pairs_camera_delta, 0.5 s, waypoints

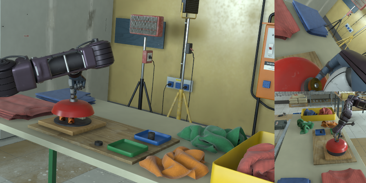R -274 15 1590, -7 97 24, 10 -23 97, 12, tips 13 20 104, 13 52 105, 5 38 53, -9 35 48, -18 34 43. Base. Camera 505, 7 -98 -20

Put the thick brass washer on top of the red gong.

position x=+0 y=+4 z=+1 grip=-12 thumb thumb_x=+3 thumb_y=+13 thumb_z=-3 index index_x=+2 index_y=-12 index_z=-4 middle middle_x=+0 middle_y=+0 middle_z=-1 ring ring_x=+0 ring_y=+0 ring_z=+0 little little_x=+0 little_y=+1 little_z=-1 | base forward=+0 left=+0 turn_left=+0.0
